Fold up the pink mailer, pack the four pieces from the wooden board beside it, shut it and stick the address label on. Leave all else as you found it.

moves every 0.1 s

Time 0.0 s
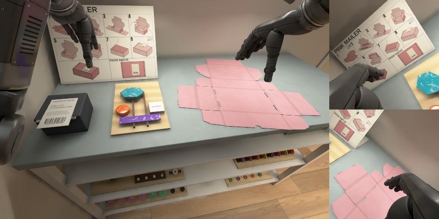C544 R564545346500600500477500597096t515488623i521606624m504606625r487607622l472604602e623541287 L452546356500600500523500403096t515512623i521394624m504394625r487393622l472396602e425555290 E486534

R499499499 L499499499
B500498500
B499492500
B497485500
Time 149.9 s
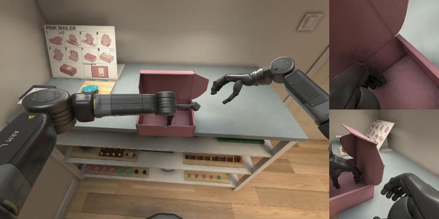C546 R560603371452585477437485576047t515516624i521578625m504578625r488579622l473581609e613575291 L507630362500600500497500400060t515490625i521416626m504416625r487415622l472413610e430569316 E502545

R494498526491516509500 L499515501e503506499
R493499525491517508500 L498515497i501497500
R493500527491517508500
R493500527491516508500 Li501496499
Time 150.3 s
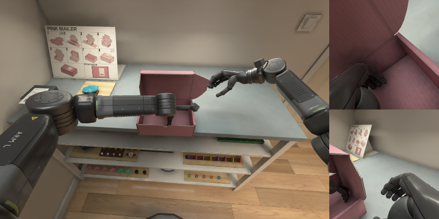C546 R557603385434573480460490591047t515516624i521578625m504578625r488579622l473581609e607576297 L507632365501600501497501400059t515491624i520418625m504416625r487415622l472413610e431569318 E502545

R493500526491516507500 Li501496500
R493500525491516507500 Li501496500m500499501
R493500523492515507500 Lm501498501
R496500516495510505500e494497505 Lt501498500
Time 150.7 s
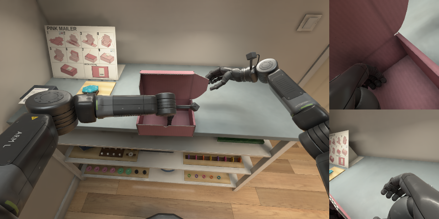C546 R554602395423563487482499598047t515516624i521578625m504578625r488579622l473581609e601576301 L507632365501600500497500400061t514492624i521416625m504417625r487415622l472413610e431569317 E502545

hold
R500499501500501500500 Lt501498501m501497502
hold
hold
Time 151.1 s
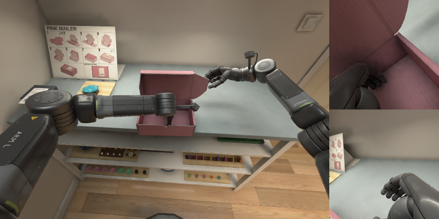C546 R553602396422561489486500599047t515516624i521578625m504578625r488579622l473581609e601575301 L507632365501600500497500400061t515491624i521414625m504417625r487415622l472413610e431569318 E502545

R488501498 Li500500501
R478502496 Lt502497500i500501500
R472503495 Li500502500m500496501
R475503494 Lt501497500i499500500m500497501
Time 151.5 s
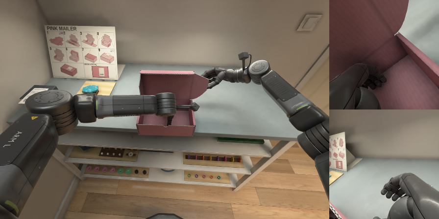C546 R546603395422561489486500599047t515516624i521578625m504578625r488579622l473581609e602577300 L507632365500600500497500400061t515492624i521414625m504417625r487415622l472413610e431569317 E502545

R483503488 Lt501492500i499503500m500500501
R493501482 Lt501489500i500505500m500502500
R497500478 Lt501491500i500504500m500501500
R495500476 Lt501493500i500503500
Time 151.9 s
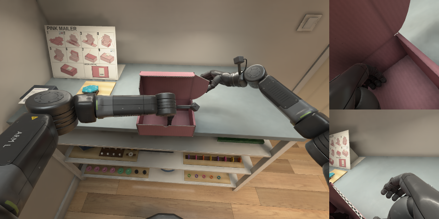C546 R542604388422561489486500599047t515516624i521578625m504578625r488579622l473581609e607579295 L507632365501600500497500400061t514491624i521415625m504417625r487415622l472413610e431569317 E502545

R490498479e516497487 Lt501495500i500502500
R485497482t501497501 Lm500500501
R481495485 Lt501496500i500501500
R477497488t504494501
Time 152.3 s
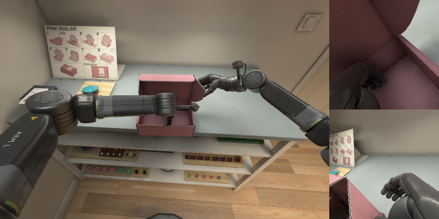C546 R538603381422562489486500599044t512519624i521578625m504578625r488579622l473581609e612578291 L507632365501600500497500400061t514492624i521415625m503417625r487415622l472413610e431569317 E502545

R476497493t505494501 Lt501497501
R475498498t504499501i500497500m500497500r500497500l500497500 Lm501499501
R479498501t502505500i500498500m500499500
R483497502t502517497i500493499m500497499r500494500l499495500
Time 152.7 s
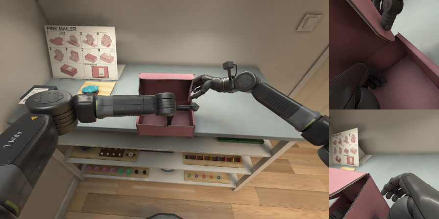C546 R529603379422561489486500599045t514517625i521576625m504576625r488577622l473578609e610578293 L507632365501600500497500400061t514492624i521415625m504417625r487415622l472413610e431569317 E502545

R488497503t503527493i500488498m500494498l499496500
R490498503t503517496i500492499m500496499l500497500
R491499504t502507499m500496500r500496500l500495500 Lt501497500
R491499503t501503500i500494499m500496500r500495500l500495500
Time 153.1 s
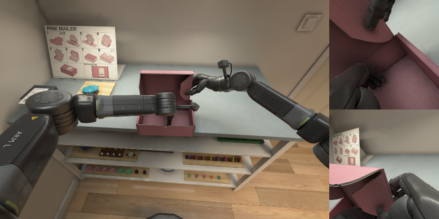C546 R525602379422561489486500599021t515534621i521569624m504572624r488572622l472574609e608578295 L507632365501600500497500400061t514492624i521415625m504417625r487415622l472413610e431569317 E502545

R492499503t501504500i500493499r500495500l500495500
R494500503t501507499i500493499m500496500r500496500l500496500
R495500502t502509498i500494499m500496500r500497500l500497500
R495500502t502510497i500494499m500496500r500497500l500497500
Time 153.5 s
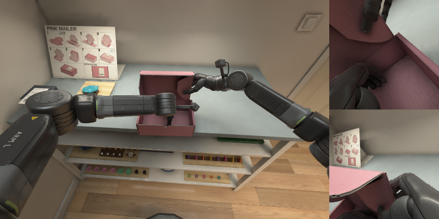C546 R523602380422561489486500599012t514537621i521563624m504567624r488566622l472568609e607578296 L507632365501600500497500400061t514492624i521415625m504417625r487415622l472413610e431569317 E502545

R495500502t502510497i500493499m500496499r500497500l500497500
R495500502t502509497i500493498m500496499r500497500l500497500 Lt501498500
R496499502t502509497i500492498m500496499r500497500l500497500
R495499502t502511497i500492498m500497500r500497500
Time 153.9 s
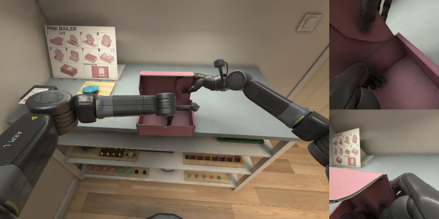C546 R523602381422561489486500599005t515541621i521560623m504562623r488562622l472564609e606578296 L507632365500600501497501400061t514492624i521415625m504417625r487415622l472413610e431569317 E502545

Rt502512496i500492498m500497500l500498500
Rt502514495i500490497m500497500r500498500l500498500
R495500501t503516493i500488496m500496499r500498500l500497500 L498514497
Rt503517493i499487496m500496499r500498500
Rt503519492m500496499r500498500
Rt503520491i499486495m500495498l500499500
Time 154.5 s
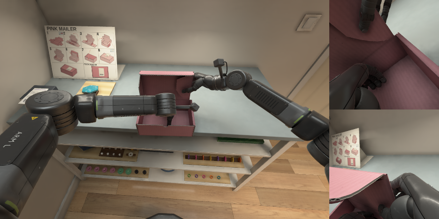C546 R523602381422561489486500599003t514542622i520560624m504559624r488558622l473560609e606578297 L507632365500600501497501400061t514492623i521415625m504417625r487415622l472413610e431569318 E502545

Rt504521490i500485494r500498500l500499500
Rt504522490i500484494m500494498l500498500
Rt504523489i500483494
R497499500t504525488i500483493m501493497r500495498
R499497500t504526487m501492497l500499500
R501496499t503521491i499485495m501494498
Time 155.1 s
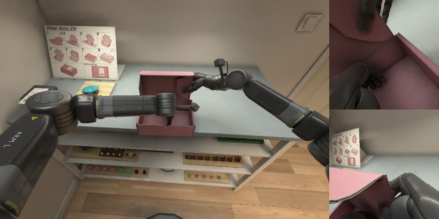C546 R523602381422561489486500599002t514541622i522559624m504558624r487556622l473558609e606577296 L507632365501600501497501400061t514493623i521415625m504417625r487415622l472413610e431569317 E502545

R503494499t502513495i499491497m500496499r500498499
R504493500t501505498i500497499m500499499r500499500
R506492500t500501499i501499499m500499499
R508491500t500500499i500500499m500500499r501500500l500501500
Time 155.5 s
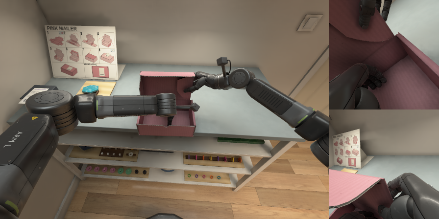C546 R525599380422561489486500599005t514540622i522560625m504559624r487557622l473558609e608577295 L508632365501600501497501400061t514493623i521416625m504418625r487415622l472413610e431569317 E502545

R508493499t500501500
R506496499t500501500i499500500m500501500r500501500l500502500
R506495500t501499499i500503500m500503500r500504499l500504500
R509493500t501489500i500510500m500510500r500513500l500509500
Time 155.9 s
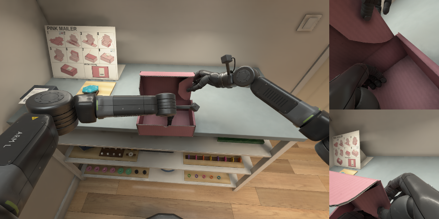C546 R527598380422561489486500599010t513536623i521563625m504561625r488559622l473560609e609576295 L508632365501600501497501400061t514493623i521416625m504417625r487415622l472413610e431569317 E502545

R512490501t502493500i500505500m500505500r500508499l500507500
R516488502t502488501i500508501m500507501r500508500l500509500e507491498
R518486502t502490501i500504501l500507500
R520484503t500489501i500508501m500509501r500508500l500510500
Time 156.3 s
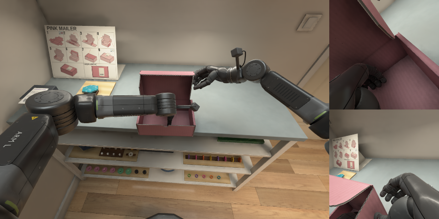C546 R534592380422561489486500599034t516522624i521572626m504570625r488570622l473572609e612573293 L507632365501600501497501400061t514493623i521416625m504417625r487415622l472413610e431569317 E502545

R519485502i500505500m500506500r500507500l500508500
R512490502i500503500
Rt500499500m500501500
hold
hold
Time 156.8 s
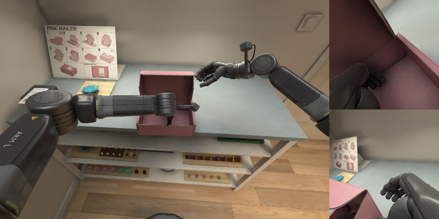C546 R539588381422561489486500599044t515517624i521577626m504576625r488577622l473578609e614571292 L507632365501600501497501400061t514493623i521415625m504417625r487415622l472413610e431569317 E502545

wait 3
R498501502
hold
hold
R499500501
hold
hold
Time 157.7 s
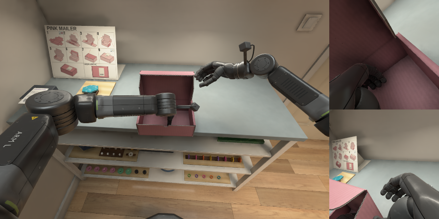C546 R538589381422561489486500599044t515517624i521577626m504576625r488577622l473579609e613572293 L507632365501600501497501400061t514493623i521415625m504417625r487415622l472413610e431569317 E502545

L498502497t501497501i500500501
L498491497t501498501i500499500m500498501l500499500
L499490502502500500500t500501500m500498500r500499500l500498500
L500494507506500500500t500502500i500499500m500498500r500498500
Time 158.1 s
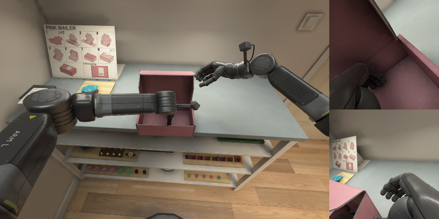C546 R538589381422561489486500599044t515517624i521577626m504576625r488577622l473579609e613571292 L507630364500600501497501400061t515491624i521415625m504415625r487415622l472412609e430568316 E502545

L499500508507500500500t500502500
R501499495500500499500 L499501511507500499500
R512499482502500493500 L500501519505500499500m500499500e506499501
R524498468503501486500 L500500526
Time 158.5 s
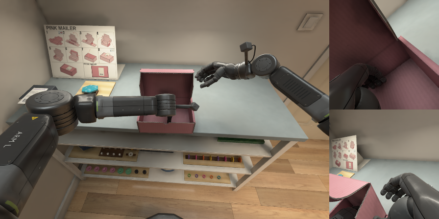C546 R539589380423562489486500599044t515517624i521577626m504576625r488577622l473579609e616570290 L507630369500600509497509400064t515493624i521414626m504414625r487413622l472411609e432569317 E502545

R531495459504501483500 L500498530m500499500
R532497456504500482500 L500496526499500500500
R530497457504500482500 L498481506494500500500
R529497458504500482500 L495463485490500500500
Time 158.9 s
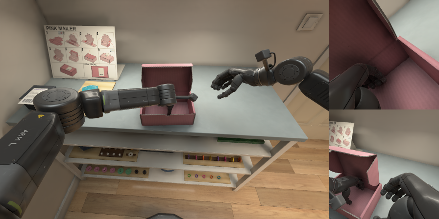C546 R554589362442581495487497599044t515517624i521577626m504576625r488577622l473579609e628563275 L507628379500600506497506400064t515493624i521414626m504413625r487413622l472411609e435567318 E502545

R529497457504500482500 L493451472493500500500e484471502
R530498457503501482500 L490452469497500500500e481471500
R530498457503501482500 L481456470
R530498458503500482500 L470464473499501500500
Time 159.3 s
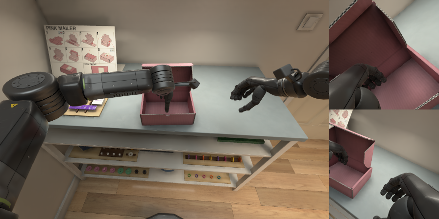C546 R568589345464593501488494599044t515517624i521577626m504576625r488577622l473579609e636557259 L503609368500600500497500400064t515493624i521414626m504413625r487413622l472411609e426556318 E502545

R529498459504500482500 L458477478499503500500
R530498458504500482500 L448488481499504500500
R529498458503500482500 L445493483499504500500e448495475
R528499460503500483500 L444494483500503501500e449494471
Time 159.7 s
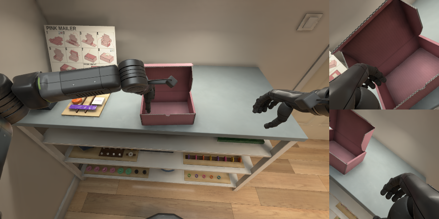C546 R580588330486599506486492599044t515517624i521577626m504576625r488577622l473579609e640552240 L487603361500600500493500400064t515493624i521414626m504413625r487413622l472411609e406553310 E502545

R517499474502500489500 L446492481500504501500e451495467
R507500489 L447492478499504500500e452497462
L450489475499505500500e455495458
R499499502 L452489472500505500500
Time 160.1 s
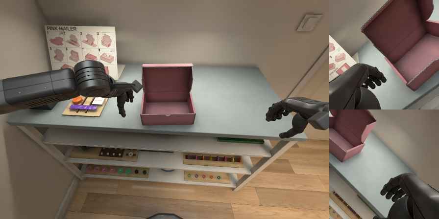C546 R587589322499600509486491599044t515517624i521577626m504576625r488577622l473579609e640550232 L463599352500600500486500401064t515493624i521414626m504413625r487413622l472411609e387551295 E502545

L454488469500505500500
L458487469499505500500
L474491480
L490496492
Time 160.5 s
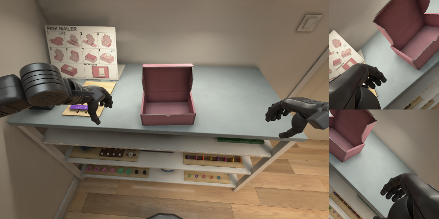C546 R587589322499600508486492599044t515517624i521577626m504576626r488577622l473579609e640550233 L448595341500600500480500402064t515493624i521414626m504413625r487413622l472411609e374551276 E502545

hold
hold
L500500502500500500500
hold
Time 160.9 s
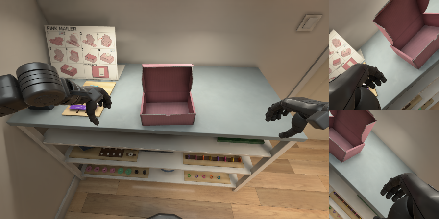C546 R587589322499600508486492599044t515517624i521577626m504576625r488577622l473579609e640550232 L447595340500600500480500402064t515493624i521414626m504413625r487413622l472411609e374550276 E502545

hold
L500500500
hold
R500499500
hold
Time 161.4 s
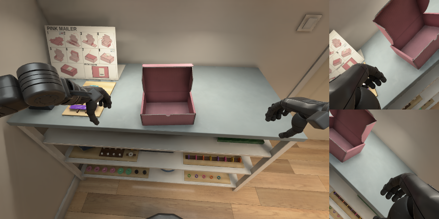C546 R587589322499600508486492599044t515517624i521577626m504576625r488577622l473579609e640550232 L447595340500600500480500402064t515493624i521414626m504413625r487413622l472411609e374550276 E502545

hold
R500499500 B501504497
B503514486
B506527471
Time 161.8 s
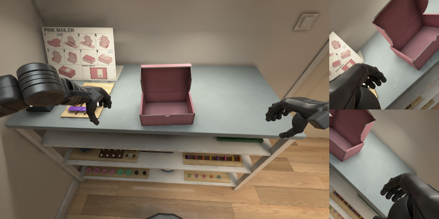C546 R587589322498600508486491599044t515517624i521577626m504576625r488577622l473579609e638550233 L447594340500600500480500402064t515493624i521414626m504413625r487413622l472411609e372551276 E502545

B510540458
B513550449
B514555443
B514555443
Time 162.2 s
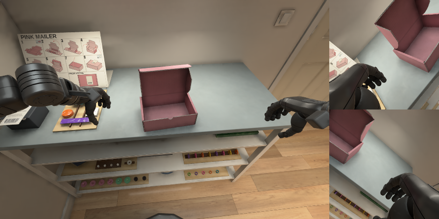C546 R587588322499600508485491599044t515517624i521577626m504576625r488577622l473579609e644550236 L447595340500600500480500402064t515493624i521414626m504413625r487413622l472411609e376551272 E502545

B514553445
B512544454
B509533465
B504518481
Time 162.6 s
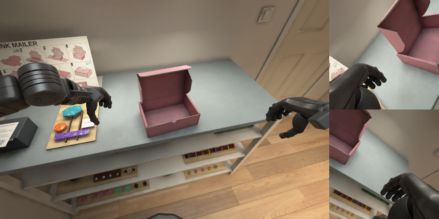C546 R588588322499600508485492599044t515517624i521577626m504576625r488577622l473579609e642550232 L448595340501600500480500402064t515493624i521414626m504413625r487413622l472411609e376550276 E502545

hold
hold
hold
hold
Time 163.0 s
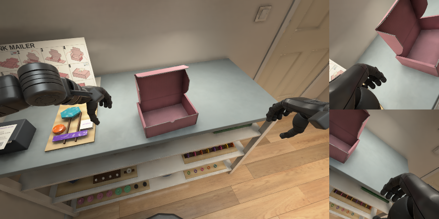C546 R587589322498600508486492599044t515517624i521577626m504576625r488577622l473579609e639550232 L447595340500600500480500402064t515493624i521414626m504413625r487413622l472411609e373550277 E502545

hold
hold
hold
hold
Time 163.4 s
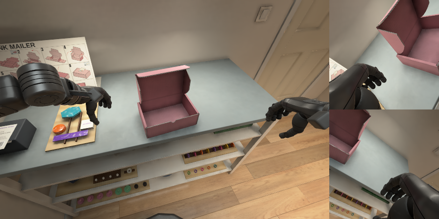C546 R587588322499600508486492599044t515517624i521577626m504576625r488577622l473579609e641550232 L447595340500600500480500402064t515493624i521414626m504413625r487413622l472411609e374551276 E502545

hold
E507499
E528498
E556497
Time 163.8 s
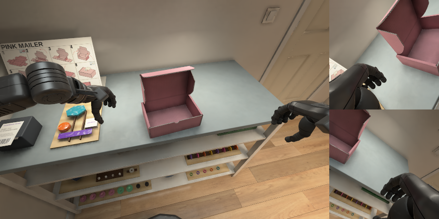C546 R590589319499600508489492599044t515517624i521577626m504576625r488577622l473579609e640550228 L451595342500600500477500403064t515493624i521414626m504413625r487413622l472411609e375551280 E504545

E576497
E574497
E551498
hold
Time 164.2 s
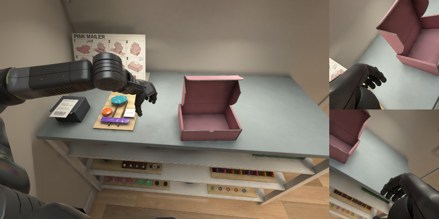C545 R612589289501600508519492598044t515517624i521577626m504576625r488577622l473579609e632550186 L486595352500600500449500414064t515493624i521414626m504413625r487413622l472411609e395551316 E522544

hold
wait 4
Ll500499500
Lt500502500i499497500m500505499r500501500
Lt500508501i498490501m500522490r501516496l500505501
